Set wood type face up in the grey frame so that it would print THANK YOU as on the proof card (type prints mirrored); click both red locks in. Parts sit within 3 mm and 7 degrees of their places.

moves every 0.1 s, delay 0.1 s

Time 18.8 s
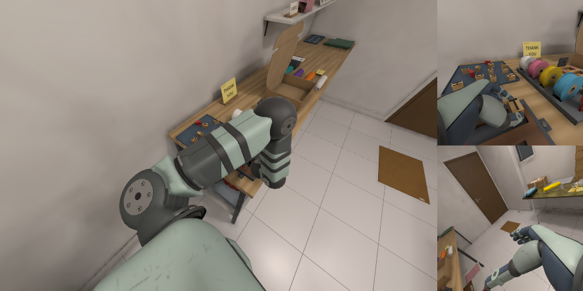C552 R614561259509534594595525482081t513490603i518589604m503590605r489590602e593545158 L542643363548564560578500437014t513479604i513442605m505462553r492464547e530554316 E549551

hold
hold
L498500501
L498500502
L498500501
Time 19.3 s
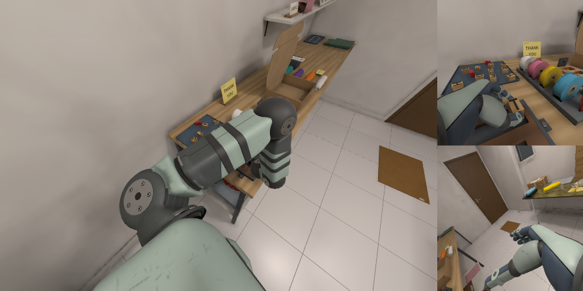C552 R614561259509534594595525482081t513490603i518589604m503590605r489590602e593545158 L542643363548564560578500437014t513479604i513442605m505462553r492464547e529554316 E549551

hold
hold
L499500500
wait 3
L501502500
L503504499
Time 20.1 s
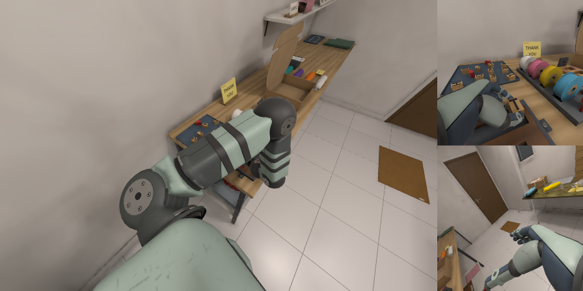C552 R614561259509534594595525482081t513490603i518589604m503590605r489590602e593545158 L542644364548564560578500437014t513479604i513442605m505462553r492464547e530555316 E549551

L504505499500499500500
L504505500500498500500
hold
hold
